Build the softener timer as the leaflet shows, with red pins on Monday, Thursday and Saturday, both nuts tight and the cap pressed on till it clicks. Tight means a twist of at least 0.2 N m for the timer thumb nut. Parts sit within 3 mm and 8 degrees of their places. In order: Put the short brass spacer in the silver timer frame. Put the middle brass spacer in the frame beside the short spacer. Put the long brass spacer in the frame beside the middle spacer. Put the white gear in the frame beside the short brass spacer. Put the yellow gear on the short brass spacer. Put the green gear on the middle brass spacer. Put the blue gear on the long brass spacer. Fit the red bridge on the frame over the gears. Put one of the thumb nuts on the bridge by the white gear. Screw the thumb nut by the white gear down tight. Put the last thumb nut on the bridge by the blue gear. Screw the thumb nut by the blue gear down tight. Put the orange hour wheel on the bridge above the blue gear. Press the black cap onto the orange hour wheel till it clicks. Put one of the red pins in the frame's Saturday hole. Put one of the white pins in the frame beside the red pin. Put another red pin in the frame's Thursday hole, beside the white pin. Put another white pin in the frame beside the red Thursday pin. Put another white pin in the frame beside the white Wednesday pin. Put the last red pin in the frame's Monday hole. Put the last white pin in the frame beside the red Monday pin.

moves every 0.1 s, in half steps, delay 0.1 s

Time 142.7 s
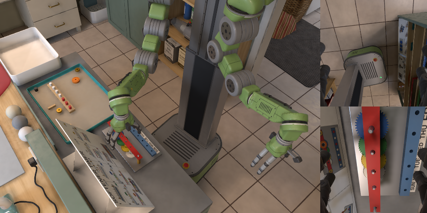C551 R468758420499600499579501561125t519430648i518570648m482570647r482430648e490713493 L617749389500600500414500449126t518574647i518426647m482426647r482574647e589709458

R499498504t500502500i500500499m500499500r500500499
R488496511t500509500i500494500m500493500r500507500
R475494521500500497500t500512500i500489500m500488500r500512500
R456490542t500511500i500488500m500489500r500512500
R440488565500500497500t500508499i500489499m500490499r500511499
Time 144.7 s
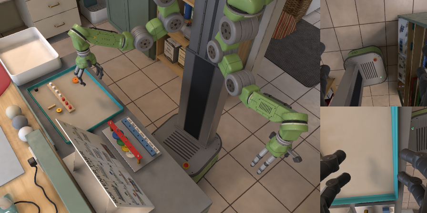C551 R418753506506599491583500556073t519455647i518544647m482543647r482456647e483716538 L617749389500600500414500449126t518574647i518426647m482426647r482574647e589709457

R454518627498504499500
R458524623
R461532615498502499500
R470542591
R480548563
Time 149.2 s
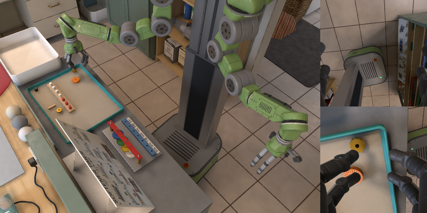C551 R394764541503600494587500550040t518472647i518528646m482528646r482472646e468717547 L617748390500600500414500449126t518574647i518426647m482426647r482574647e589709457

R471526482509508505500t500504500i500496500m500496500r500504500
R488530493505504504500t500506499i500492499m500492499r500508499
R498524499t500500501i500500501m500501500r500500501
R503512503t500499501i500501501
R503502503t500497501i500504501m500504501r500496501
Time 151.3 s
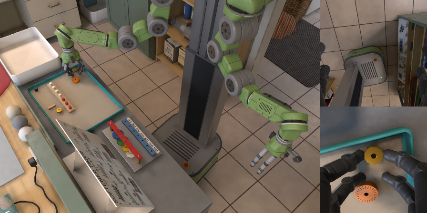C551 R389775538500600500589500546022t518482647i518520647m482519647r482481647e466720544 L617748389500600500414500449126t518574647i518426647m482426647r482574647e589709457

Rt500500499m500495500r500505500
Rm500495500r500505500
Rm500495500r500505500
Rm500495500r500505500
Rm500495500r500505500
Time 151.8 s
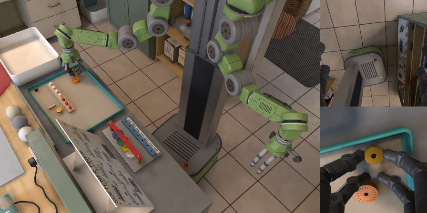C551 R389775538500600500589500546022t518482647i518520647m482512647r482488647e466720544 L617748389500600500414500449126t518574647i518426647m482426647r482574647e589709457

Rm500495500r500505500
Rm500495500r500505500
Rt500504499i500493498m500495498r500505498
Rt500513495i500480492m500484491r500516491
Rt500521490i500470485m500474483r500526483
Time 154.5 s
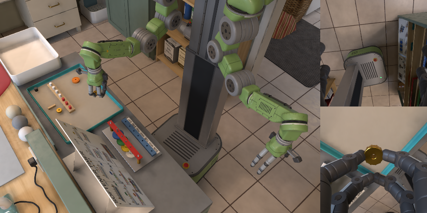C551 R437749473499600501517499599018t518484646i518517646m482505645r482495645e487711527 L617749389500600500414500449126t518574647i518426647m482426647r482574647e589709457

R599488405498456499500
R600490414498460499500
R597492424498466499500
R586494441498474499500
R572494458498482499500
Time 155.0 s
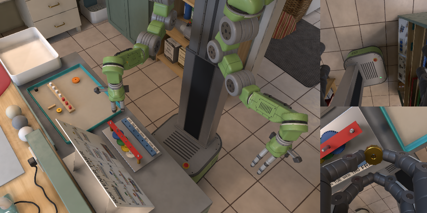C551 R460747452499600501484499599018t518484646i518517646m482505645r482495645e492708518 L617749389500600500414500449126t518574647i518426647m482426647r482574647e589709457

R553496476497490497500
R536496488498494499500
R518496497498496499500
hold
hold
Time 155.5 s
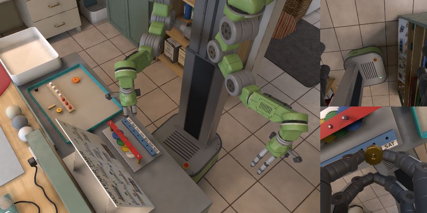C551 R472746445500600500474500597018t518484646i518517646m482505645r482495645e496707515 L617749389500600500414500449126t518574647i518426647m482426647r482574647e589709458

hold
R500500503
B501500500
B508497500
B521493500
B533488500
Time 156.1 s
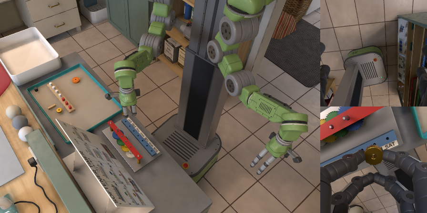C551 R472746444499600500474500597018t518484646i518517646m482505645r482495645e495708514 L616749389500600500414500449126t518574647i518426647m482426647r482574647e588709457

B538486500
B535487499
B524492499
hold
hold
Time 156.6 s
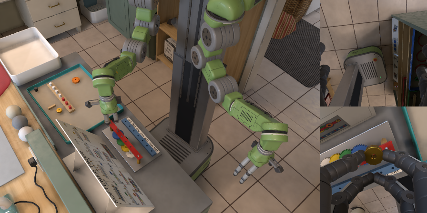C551 R453747435501600501475500597018t518484646i518517646m482505645r482495645e479708506 L598749379501600501414502449126t518574647i518426647m482426647r482574647e573709449

hold
hold
hold
hold
Rt500523489i500469485
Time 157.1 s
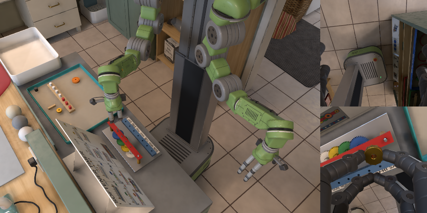C551 R457746437499600500475500597018t518484646i518517646m482505645r482495645e480708506 L602749381500600500414500449126t518574647i518426647m482426647r482574647e573709449

hold
hold
hold
R515496491500490500500
R522498472500478500500e503486477
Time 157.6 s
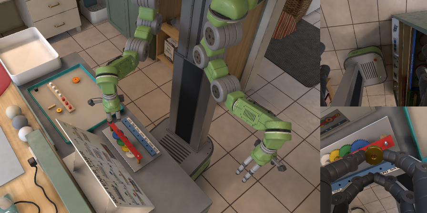C551 R456746437500600500475500597018t518484646i518518646m482505645r482495645e480708506 L601749381500600500414500449126t518574647i518426647m482426647r482574647e573709449

R536496452500456500500e509476466 Le500500500
R550496440500438500500
R557496438498424499500
R557496441498420499500
R554498446497418500500
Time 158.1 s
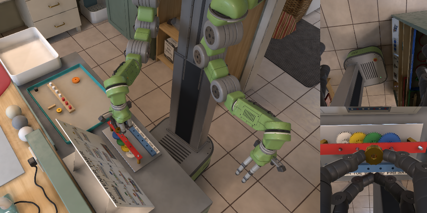C551 R468746422500600501432499573018t518484646i518518646m482505645r482495645e482702497 L601749380500600500414500449126t518574647i518426647m482426647r482574647e573709449

R552500444497418500500
R552506442498420499500
R552514442498424499500
R544528451497436498500
R533536465496452499500
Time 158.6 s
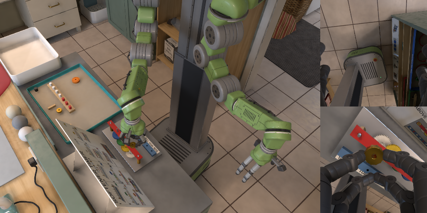C551 R481748407500600501401499512018t518484646i518518646m482505645r482495645e486696484 L601749381500600500414500449126t518574647i518426647m482426647r482574647e573709449

R518536484496474499500
R507530498
R499518504
hold
hold
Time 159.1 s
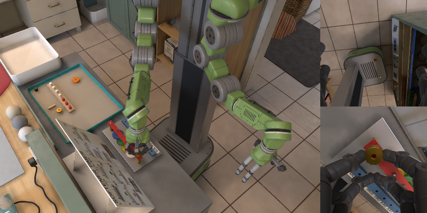C551 R484755403500600500400500496018t518484646i518518646m482505645r482495645e488698481 L601749381500600500414500449126t518574647i518426647m482426647r482574647e573708449

hold
hold
hold
R498498506
hold
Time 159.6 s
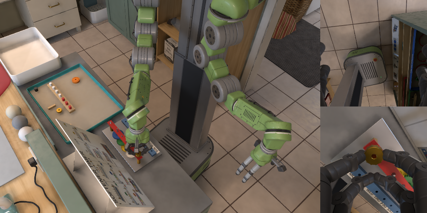C551 R484755403500600500400500496018t518484646i518518646m482505645r482495645e488698481 L601749380500600500414500449126t518574647i518426647m482426647r482574647e573708449

hold
R499496502
hold
hold
R500500503
R502500504
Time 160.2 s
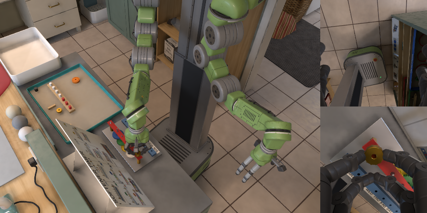C551 R484755404500600500400500496018t518484646i518518646m482505645r482495645e488698481 L601749381500600500414500449126t518574647i518426647m482426647r482574647e573708449

R502502504
R500506503
R499510504
R499508504
hold
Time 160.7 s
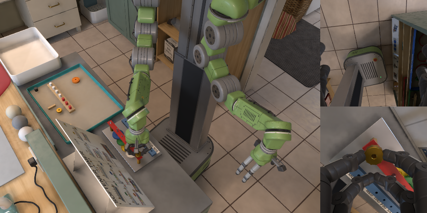C551 R484757404500600500400500496018t518484646i518518646m482505645r482495645e488699481 L601749381500600500414500449126t518574647i518426647m482426647r482574647e573708449

hold
R503500503500522500500
R507498501500548500500
R511498499500578500500
R514500496500600500500
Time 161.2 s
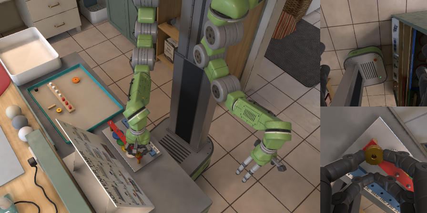C551 R485757404500600500401500512018t518484646i518518646m482505645r482495645e488700481 L601749381500600500414500449126t518574647i518426647m482426647r482574647e573708449

R513500493500612500500
R512498489500616500500
R508500486500616500500
R506500487500616500500
R501498486500616500500
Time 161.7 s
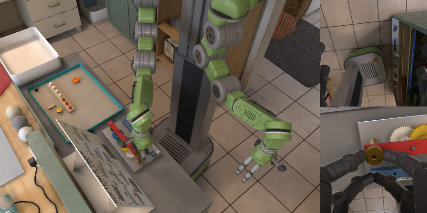C551 R488757401500600500453500588018t518484646i518518646m482505645r482495645e489702478 L601749381500600500414500449126t518574647i518426647m482426647r482574647e573708449

R500498484500616500500
R494500485499616502500
R491500485497616500500
R489498488497616500500
R486498492498616499500
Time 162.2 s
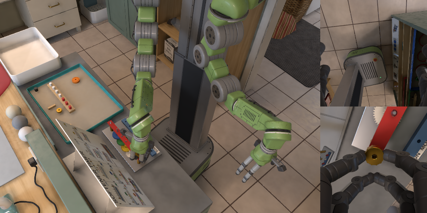C551 R488758396500600500551500586017t518485646i518518646m482505645r482495645e489702473 L601749381500600500414500449126t518574647i518426647m482426647r482574647e573708449

R484500495500616500500
R483500496500614500500
R482500501500614500500
R481500505499616502500
R483500509499616502500
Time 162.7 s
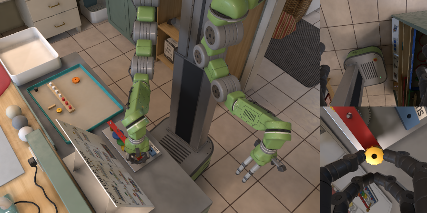C551 R484758394500600500600500501018t518485646i518518646m482505645r482495645e487703471 L601749381500600500414500449126t518574647i518426647m482426647r482574647e573708449

R484500510500616500500
R486500514500616500500
R489500517500614500500
R492500519500616500500
R495500519500616500500
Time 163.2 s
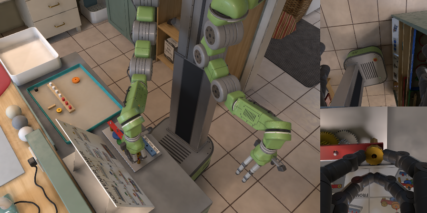C551 R480758397500600500552500415017t518484646i518518646m482505645r482495645e486707473 L601749381500600500414500449126t518574647i518426647m482426647r482574647e573708449

R499500520500616500500
R501500518500608500500
R503500512500570500500
hold
R499500502502506501500
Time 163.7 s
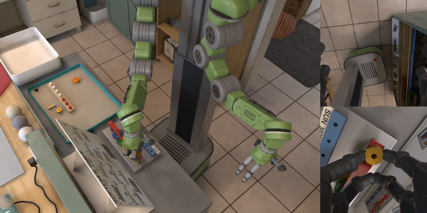C551 R480758401501600500465500406017t518484646i518518646m482505645r482495645e486711476 L601749381500600500414500449126t518574647i518426647m482426647r482574647e573708449

hold
hold
R497500500500494500500t500517492i500476490m500478488r500522488
R498498499500486500500t500506498i500491498m500492497r500508497
R498496496500464500500t500499500i500501500m500501500r500499500
